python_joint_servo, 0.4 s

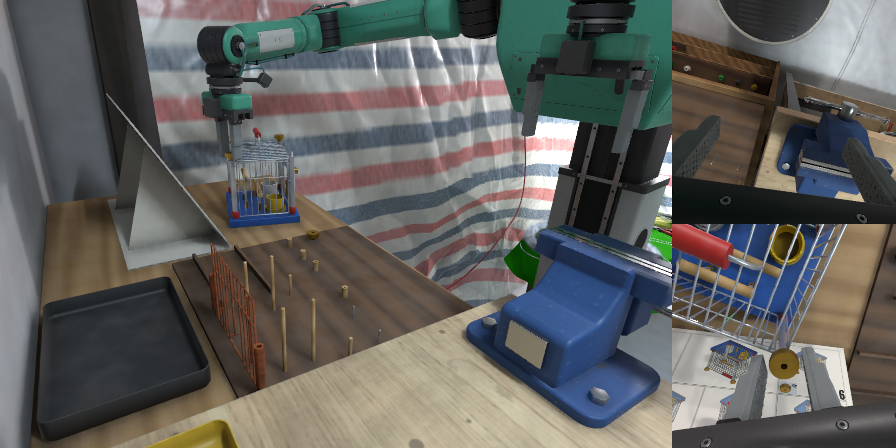R joints 67 71 -75 97 -98 85 -167, 555 -483 169, -1 0 -100, -21 98 1, 32. L joints 86 34 -81 142 -87 97 -72, 323 100 283, 0 0 -100, 0 100 0, 110. Torso joints 750. Base. Camera 911 373 387, -55 -74 -39, -81 59 2
right.servo_j([1.177, 1.235, -1.307, 1.685, -1.706, 1.477, -2.913])
right.gripper.move(0.032)
left.servo_j([1.494, 0.592, -1.416, 2.475, -1.523, 1.691, -1.261])
left.gripper.move(0.110)
torso.move(0.750)
base.move(0.000, 0.000, 0.000)

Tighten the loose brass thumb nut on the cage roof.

right.servo_j([1.163, 1.236, -1.290, 1.685, -1.706, 1.479, -2.593])
right.gripper.move(0.016)
